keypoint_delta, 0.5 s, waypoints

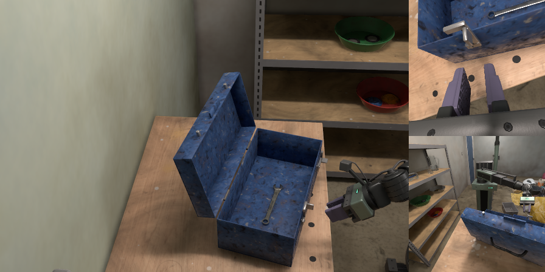R 290 1024 873, -76 63 13, 33 21 92, 22. Base. Camera 1164, -3 65 76, 100 5 0

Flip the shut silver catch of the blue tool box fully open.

R478500506499498501500499501
